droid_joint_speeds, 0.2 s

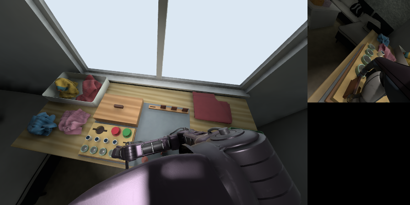R joints 17 14 -82 103 6 -58 26, 237 138 822, -4 0 -100, 49 87 -2, 25, tips 12 13 105, 12 65 105, 5 38 53, -9 36 47, -19 36 42. Torso joints 803. Base. Head -21 57. Camera 115 -26 1511, 50 -19 -84, -35 -94 0

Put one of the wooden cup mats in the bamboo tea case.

[0.00, 0.01, 0.00, 0.02, 0.00, -0.01, 0.00, 0.69, -0.002, -0.065, 0.008, -0.007, 0.056, 0.009, 0.000, 0.000, 0.000, 0.000, 0.000, 0.000, 0.000, 0.000, 0.000, 0.000, 0.000, 0.000, 0.00, 0.00, 0.00]
